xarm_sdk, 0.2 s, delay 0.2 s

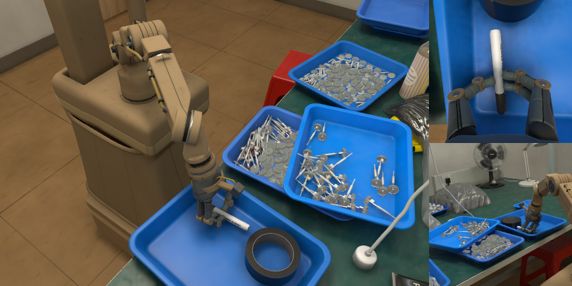R 492 -204 9, 36 -1 -93, -2 -100 0, 8, tips 0 -14 108, 10 9 109, -10 9 108. Camera 719 -547 642, -41 57 -71, 81 58 0
arm.set_servo_cartesian([492.3, -203.6, 9.3, 179.9, -21.2, -0.9])
arm.set_gripper_position(62)
arm.move_thumb(0.0, -13.5, 108.5)
arm.move_index(9.7, 8.7, 109.2)
arm.move_middle(-9.7, 8.7, 108.2)

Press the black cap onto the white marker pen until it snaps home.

arm.set_servo_cartesian([492.5, -203.2, 5.9, 180.0, -18.6, -0.5])
arm.set_gripper_position(0)
arm.move_thumb(0.0, 0.1, 99.6)
arm.move_index(9.7, -3.8, 101.2)
arm.move_middle(-9.7, -1.4, 102.2)
